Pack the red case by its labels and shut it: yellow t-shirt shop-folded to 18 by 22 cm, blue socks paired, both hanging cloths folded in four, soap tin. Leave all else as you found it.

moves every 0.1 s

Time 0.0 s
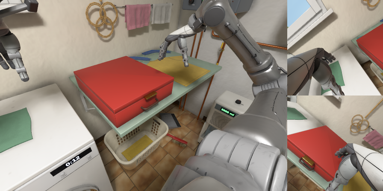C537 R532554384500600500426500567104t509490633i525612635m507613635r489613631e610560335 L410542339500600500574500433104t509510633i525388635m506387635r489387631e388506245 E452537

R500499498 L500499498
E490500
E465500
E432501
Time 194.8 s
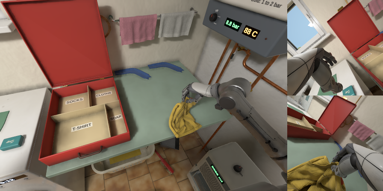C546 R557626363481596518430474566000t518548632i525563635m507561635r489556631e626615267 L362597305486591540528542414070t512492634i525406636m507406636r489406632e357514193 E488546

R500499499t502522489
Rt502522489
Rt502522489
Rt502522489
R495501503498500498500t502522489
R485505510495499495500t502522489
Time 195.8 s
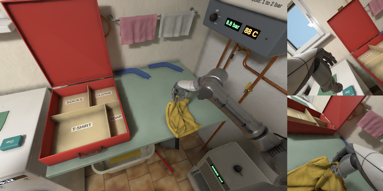C546 R547632371494600504425493566000t518548632i525563635m507561635r489556631e618614285 L362597305486591540528542414070t512492634i525406636m507406636r489406632e357514192 E488546

R480515513495499494500t502522489
R481517512496500495500t502522489
R482519512497500496500t502522489
R484520511498500497500t502522489
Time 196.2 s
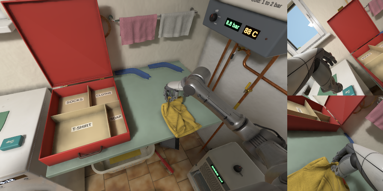C546 R539641377502600498425503566000t518548632i525563635m507561635r489556631e609614295 L362597305486591540528542414070t512492634i525406636m507406636r489406632e357514192 E488546

R486521510499500498500t502522489
R489521508t502522489
R491518506500500500500t502522489
R494514504t502522489
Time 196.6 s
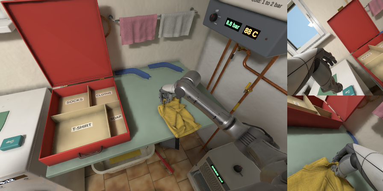C546 R534649380503600496425505566000t518548632i525563635m507561635r489556631e603617298 L362597305486591540528542414070t512492634i525406636m507406636r489406632e357514192 E488546

R497509503t501519491i497484494m499493497r500501500
R500504501t500506497i498492497m500499499r500506500
Rt498491501i499502499m500505500r500509500
Rt497486502i500505500m500507500r500509500
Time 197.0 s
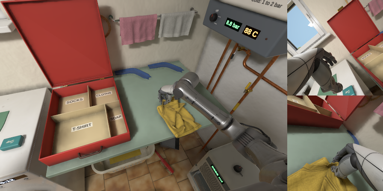C546 R533651381503600496425505566003t518544632i524563634m507563634r489563631e602617298 L362597305486591540528542414070t512492634i525406636m507406636r489406632e357514192 E488546

Rt497485503i500506501m500507501r500507500
hold
Rt499497501m500501501
Ri501500500
Ri500499500
Rt500501500
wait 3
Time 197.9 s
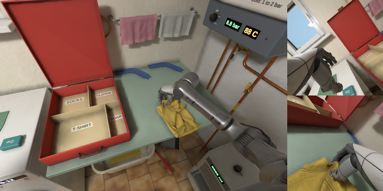C546 R533651381503600496425505566018t516534635i525567636m506568636r489568631e602618298 L362597305486591540528542414070t512492634i525406636m507406636r489406632e357514192 E488546

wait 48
R501496499
R501493499
R501491499
R501492499
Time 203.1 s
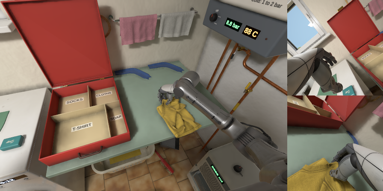C546 R533649381503600497425505566018t516534635i525567636m506568636r489568631e602617299 L362597305486591540528542414070t512492634i525406636m507406636r489406632e357514192 E488546

R501494500
R501497500
hold
Rt500502500i500497500m500497500r500499500
Rt501506499i500496499m500498499r500495500
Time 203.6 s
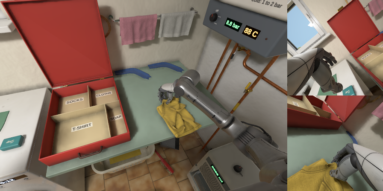C546 R533648381503600496425505566017t516534635i525567636m506568636r489568631e602616299 L362597305486591540528542414070t512492634i525406636m507406636r489406632e357514192 E488546

Rt502517495i499490497m500495498r500493500
Rt503527489i498485494m500492496r500493500
Rt503525489i498486494m500492497
Rt502521490i498487495
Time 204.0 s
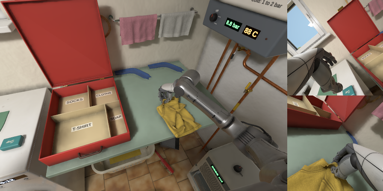C546 R533648381503600496425505566001t518545632i524561634m507562634r489560631e602616299 L362597305486591540528542414070t512492634i525406636m507406636r489406632e357514192 E488546

Rt502522490m500494498
Rt502522490i498486495r500499500
Rt502523490i499485494m499493498r500498500
Rt502523490
Rt502523489i498484494
Rt502524489m500492497r500498500
R501498499t502524489
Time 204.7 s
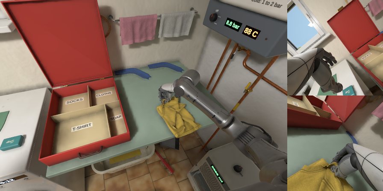C546 R533648381503600496425505566000t518546632i525561635m506561634r489558631e602616299 L362597305486591540528542414070t512492634i525406636m507406636r489406632e357514192 E488546

R503494498t502524489i497483493m500492497
R505488496t502524489r500499500
R506486494t502525488
R507487494t503525488
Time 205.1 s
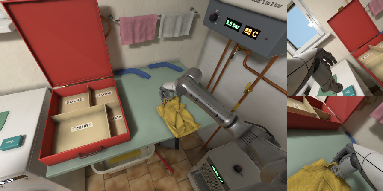C546 R535644379503600497425505566000t518545632i525561635m506561635r489556631e604615299 L362597305486591540528542414070t512492634i525406636m507406636r489406632e357514192 E488546

R508488494t503525488m500492496
R509488494t503525488
R509490493t503525488
R509492493t503525488
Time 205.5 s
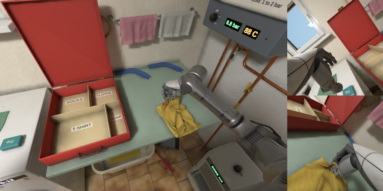C546 R538639377503600497425505566000t518546632i525561635m507561635r489556631e608613298 L362597305486591540528542414070t512492634i525406636m507406636r489406632e357514192 E488546

R507494495t503525488
R506495496t503525488
Rt503525488
R502498499t502525488
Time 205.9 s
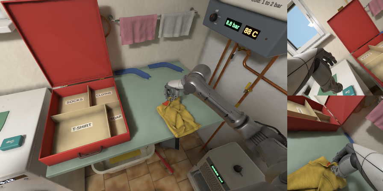C546 R540637376503600497425505566000t518546632i525561635m507561635r489556631e610613297 L362597305486591540528542414070t512492634i525406636m507406636r489406632e357514192 E488546

Rt502525488
Rt503525488
Rt503525488
R501498498t503525488
R506490495502500502500t503525488
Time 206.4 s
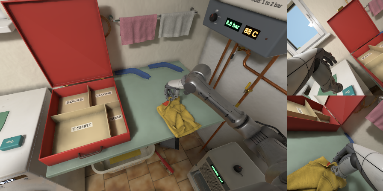C546 R540636375503600497425504566000t518546632i525561635m507561635r489556631e610612297 L362597305486591540528542414070t512492634i525406636m507406636r489406632e357514192 E488546

R512482490504501504500t503525488
R517480487505501506500t502525488
R518482486506501507500t502525488e516503476
R520487485507502508500t502525488e515507470
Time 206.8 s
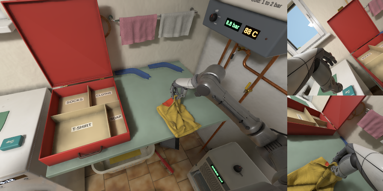C546 R546628371494600506426492567000t518546632i525561635m507561635r489556631e617612289 L362597305486591540528542414070t512492634i525406636m507406636r489406632e357514192 E488546

R521491483507502509500t502525488e516508463
R523493482508502509500t502525488
R523495482509502509500t502525488
R523497481509503510500t502525488
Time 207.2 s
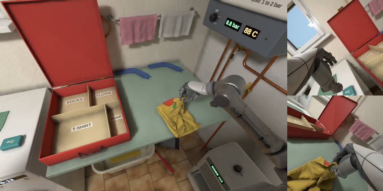C546 R555626364481596519431473567000t518546632i525561635m507561635r489556631e623616271 L362597305486591540528542414070t512492634i525406636m507406636r489406632e357514193 E488546

R522500481509503510500t502525488
R521503481509503510500t502524488
R520507481510504510500t502524488
R518510482510504509500t502524488
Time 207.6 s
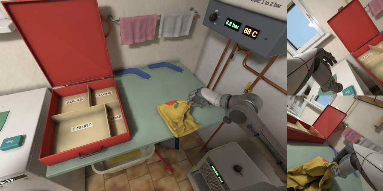C546 R563627356469589534440454565000t518546632i525561635m507561635r489556631e625619249 L362597305486591540528542414070t512492634i525406636m507406636r489406632e357514193 E488546

R516512484509503508500t502524488
R513512488507503507500t502524488
R509510491505503505500t502524488e493505476
R505505495503501503500t502524488e495504487
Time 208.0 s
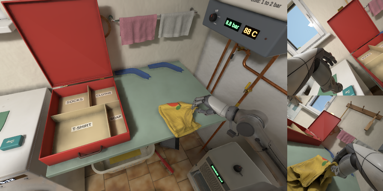C546 R568631352463582543447443562000t518546632i525561635m507561635r489556631e622621234 L362597305486591540528542414070t512492634i525406636m507406636r489406632e356514193 E488546

Rt502524488e498501496
Rt502524488
Rt502524488
Rt502524488
Rt502524488
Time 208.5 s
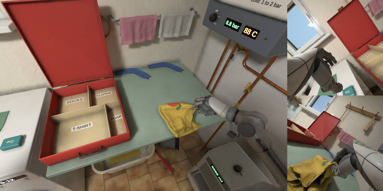C546 R568631352462582543447442562000t518546632i525561635m507561635r489556631e622622233 L362597305486591540528542414070t512492634i525406636m507406636r489406632e357514193 E488546

R501500499t502524488
R507504496501503500500t502524488
R515509493501505501500t502524488
R518512492502506502500t502524488
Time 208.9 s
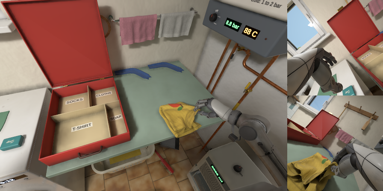C546 R572634351463581546450441564000t518546632i525561635m507561635r489556631e621622229 L362597305486591540528542414070t512492634i525406636m507406636r489406632e357514193 E488546

R517514493502506501500t502524488
R517516494501506501500t502524488
R516516494501506501500t502524488
R514516495501505500500t502524488
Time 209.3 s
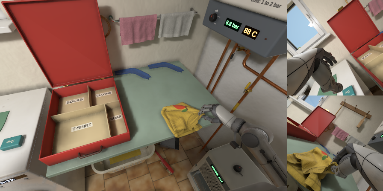C546 R579641349466579551457439567000t518546632i525561635m507561635r489556631e618623222 L362597306486591540528542414070t512492634i525406636m507406636r489406632e356514193 E488546

R512515496501504500500t502524488
R510512497501503500500t502524488
R508510497500503500500t502524488
R505506498t502524488
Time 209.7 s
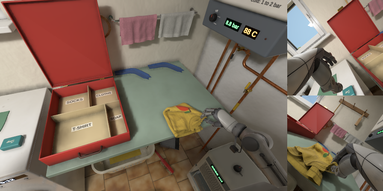C546 R582646348469579553460439568000t518546632i525561635m507561635r489556631e617623219 L362597306486591540528542414070t512492634i525406636m507406636r489406632e356514193 E488546

R502501499500500500500t502524488
Rt502524488
Rt502524488
Rt502524488
Rt502524488
Rt502524488
R500500499t502524488
Rt502524488
Rt502524488
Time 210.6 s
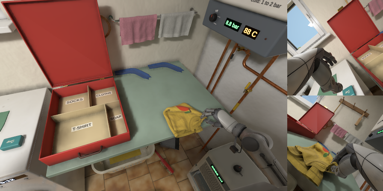C546 R582646348468579553460439568000t518546632i525561635m507561635r489556631e617622219 L362597306486591540528542414070t512492634i525406636m507406636r489406632e356514193 E488546

R501499499t502524488
Rt502524488
Rt502524488
Rt502524488
Rt502524488
Rt502524488
Rt502524488
Rt502524488
R497501501t502524488
R491503505t502524488
R486504508t502524488
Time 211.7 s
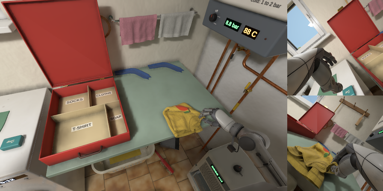C546 R580647350468579553460439568000t518546632i525561635m507561635r489556631e615624220 L362597306486591540528542414070t512492634i525406636m507406636r489406632e356514193 E488546

R485504509t502524488
R488503506t502520491i498485494m499493497r500501500
Rt499504497i499497497m499502499r500509501
Rt497486501i500510500m499512500r500514500
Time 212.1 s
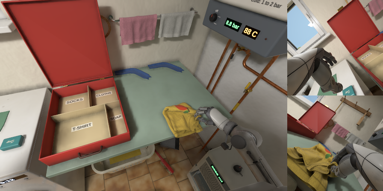C546 R576648352469579553460439568000t518546632i525562635m506563634r489561632e611628223 L362597305486591540528542414070t512492634i525406636m507406636r489406632e357514193 E488546

Rt496479502i499515500m500514500r500518500
Rt496476503i500516501m500514501
Rt498487501i500508500m500506500r500508500
Rt499496500i500502500m500502500
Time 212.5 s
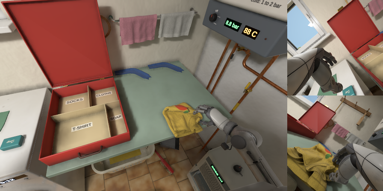C546 R576648352468579553460439568038t514523634i525577635m506577635r489576631e611628223 L362597306486591540528542414070t512492634i525406636m507406636r489406632e357514193 E488546

Rt500501500
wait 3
R501499500
hold
R500498499
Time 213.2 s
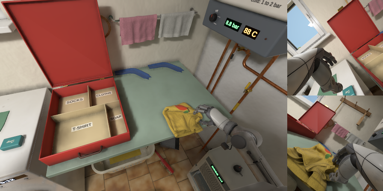C546 R576648352468579553460439568037t514524634i525577635m506577635r489577631e611628223 L362597306486591540528542414070t512492634i525406636m507406636r489406632e357514193 E488546

R504498493501500501500t500498500i500502500m500502500r500502500e502497493
R512498483502499502500e513486483
R515498475503498502500
R513498471504498502500
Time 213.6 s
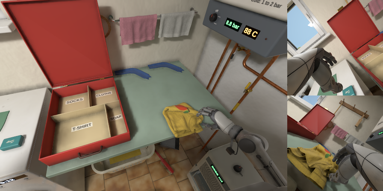C546 R579647346466577554460436566040t514523634i525579635m506579635r489579631e616623216 L362597305486591540528542414070t512492634i525406636m507406636r489406632e357514193 E488546

R506499470504497502500
R499500471504497503500
R491501474503498503500
R484501478502499502500
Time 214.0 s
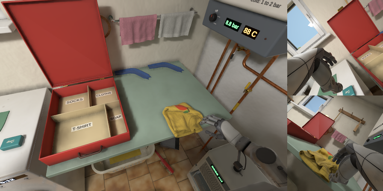C546 R579647334462572558460431561040t514523634i525579635m506579635r489579631e619615206 L362597306486591540528542414070t512492634i525406636m507406636r489406632e356514193 E488546

R482501484502499502500
R484501490
R490501494
R496501497
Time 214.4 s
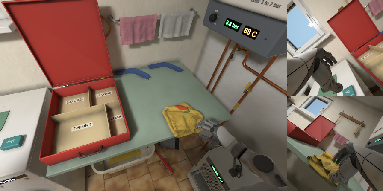C546 R572648329461571559461429559040t514523634i525579635m506579635r489579631e615616201 L362597306486591540528542414070t512492634i525406636m507406636r489406632e357514194 E488546

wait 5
R501500500
hold
hold
hold
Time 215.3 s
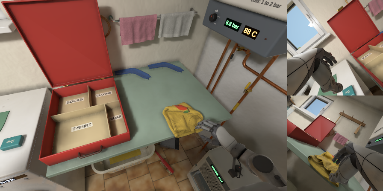C546 R572648329461571559461429559040t514523634i525579635m506579635r489579631e615616201 L362597306486591540528542414070t512492634i525406636m507406636r489406632e356514193 E488546

R494503501
R488505503
R486506506
R487506508
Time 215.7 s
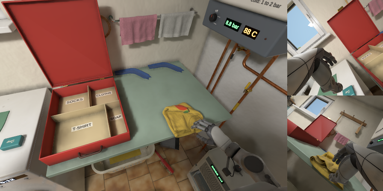C546 R567650331460571559461429559040t514523634i525579635m506579635r489579631e613619203 L362597306486591540528542414070t512492634i525406636m507406636r489406632e357514193 E488546

R489507509e489513509
R491507511e489514510
R492506512e490513512
R493503513501500500500
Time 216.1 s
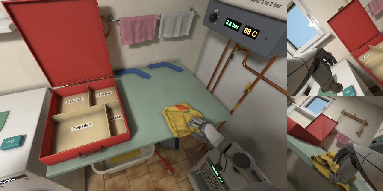C546 R563653336460571559461429559040t514523634i525579635m506579635r489579631e609624208 L362597306486591540528542414070t512492634i525406636m507406636r489406632e357514193 E488546

R494500513
R494497512
R496495507
R497494505i500499500m500499500r500498500
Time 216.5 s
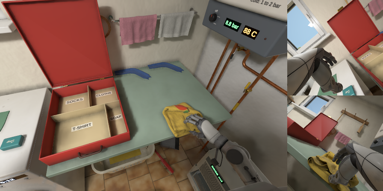C546 R561652341461571559461429559045t513518635i525579635m506579635r489579631e606628212 L362597306486591540528542414070t512492634i525406636m507406636r489406632e357514194 E488546

R498496504r500497500
R499497503t501511499i500497500r500495500
Rt501503499i500499500r500499500
R499499502i500497500m500496500r500497500
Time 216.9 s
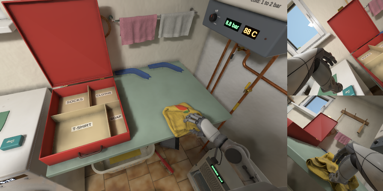C546 R560651341461571559461429559038t514523634i525577635m506578635r489575631e604629212 L362597306486591540528542414070t512492634i525406636m507406636r489406632e357514193 E488546

R500499501i500496500m500493500r500495500
R501498500i500494500m500490500
Ri500492500m500491500r500495500
R501498500i500495500m500496500r500495500
